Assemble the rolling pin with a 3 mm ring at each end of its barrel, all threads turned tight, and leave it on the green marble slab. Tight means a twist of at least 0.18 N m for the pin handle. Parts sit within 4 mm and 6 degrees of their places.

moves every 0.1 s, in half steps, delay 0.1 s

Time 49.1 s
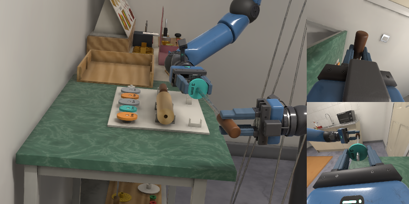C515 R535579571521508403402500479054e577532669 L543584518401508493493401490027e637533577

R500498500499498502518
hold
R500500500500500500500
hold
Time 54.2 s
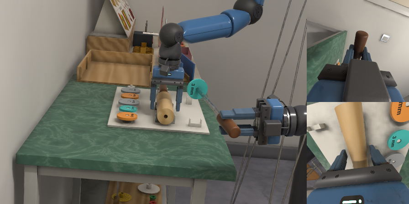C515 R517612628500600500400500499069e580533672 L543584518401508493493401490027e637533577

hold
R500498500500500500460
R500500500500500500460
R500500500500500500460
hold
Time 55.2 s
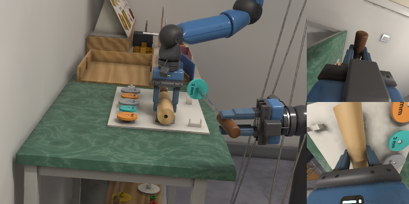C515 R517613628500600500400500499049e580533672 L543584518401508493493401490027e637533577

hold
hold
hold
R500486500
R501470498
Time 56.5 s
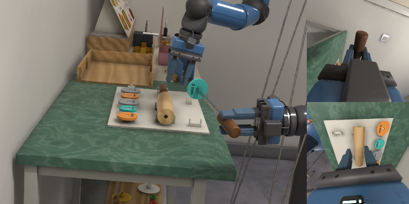C515 R523585615479598502404480483039e586533676 L543584518401508493493401490027e637533577

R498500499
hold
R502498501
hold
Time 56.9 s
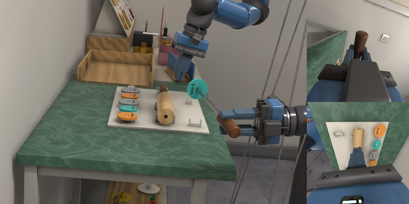C515 R524583614477597503404478480000e586533675 L543584518401508493493401490027e637533577

R497508509499504496540
R487524527498510489540
R478538541496516482540
R474546550495522477540
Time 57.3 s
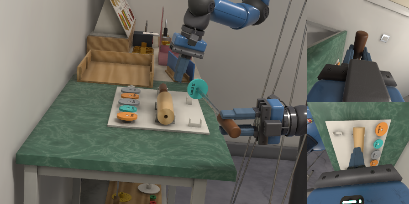C515 R522587618484599502402484486000e585533675 L543584518401508493493401490027e637533577

R475544549495520477540
R481536538496516482540
R488528523498510489534
R495520509
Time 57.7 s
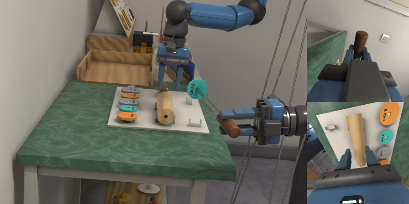C515 R517596627499600500400499500057e582533674 L543584518401508493493401490027e637533577

R501512503
R502506501
R500504500
hold
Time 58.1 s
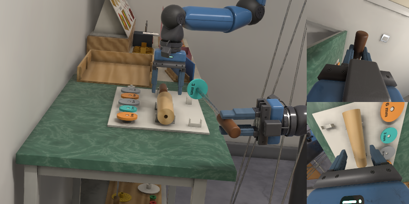C515 R517598628500600500400500500070e582533674 L543584518401508493493401490027e637533577

hold
hold
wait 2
R503498499
hold
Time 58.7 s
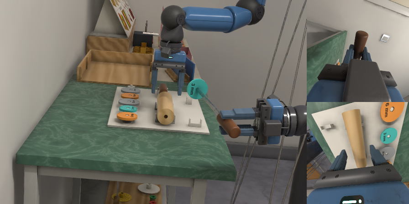C515 R517598627500600500400500500070e582533674 L543584518401508493493401490027e637533577

hold
hold
R500518500
R502538501
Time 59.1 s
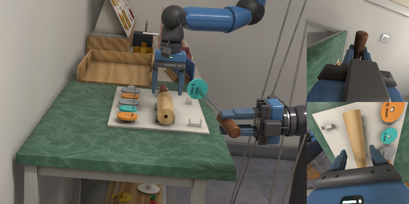C515 R517600627500600500400500500070e582533673 L543584518401508493493401490027e637533577

R502548501
R500548500
R500540500
R500528500
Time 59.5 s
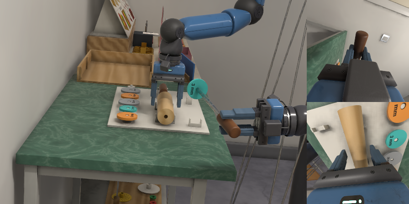C515 R517610627500600500400500500070e580533672 L543584518401508493493401490027e637533577

R502518501
R502510501
hold
R500500500
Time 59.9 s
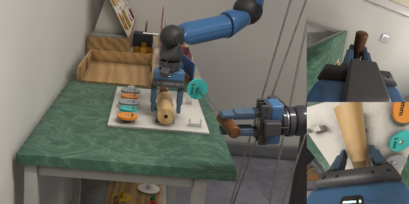C515 R517613627500600500400500500070e580533672 L543584518401508493493401490027e637533577

R500500500500500500460
R499500502500500500460
R499500502500500500460
R500500500
R500498500500500500460
R500498500500500500460
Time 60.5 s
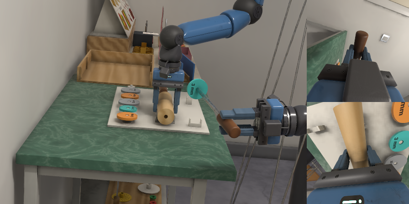C515 R517613627500600500400500500049e580533672 L543584518401508493493401490027e637533577

R500498500500500500490
R500498500500500500490
R500498500500500500490
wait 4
R502486501
R503470499499500502500
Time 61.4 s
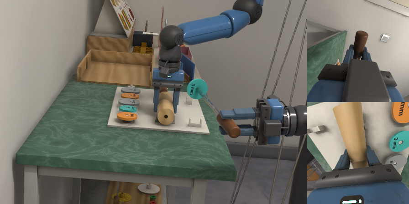C515 R517613627500600500400500500049e580533672 L543584518401508493493401490027e637533577

R504452493501498504500
R508434482501492509500
R517424468503486516500
R523420457506482521500
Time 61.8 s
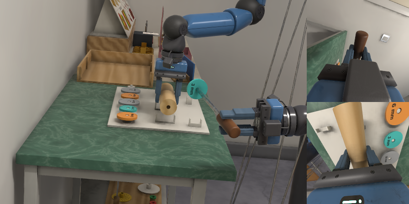C515 R518603625496600500400496498049e583533674 L543584518401508493493401490027e637533577

R525418451505480523500
R526420450505480523500
R520436458504484518500
R513454467502488513500
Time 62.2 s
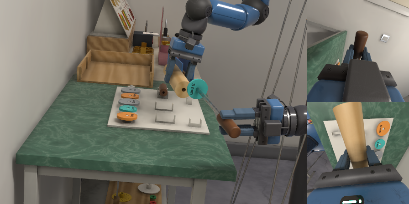C515 R524584614477597503404478481049e586533675 L543584518401508493493401490027e637533577

R508476477
R503492486
R503500492500500500500
R503500492
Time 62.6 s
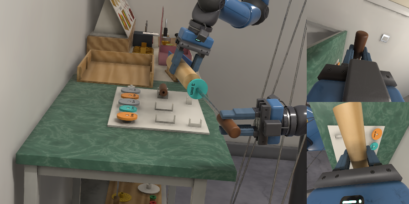C515 R525580609473596502406474477049e585533674 L543584518401508493493401490027e637533577

R502500494
R501498496
hold
hold
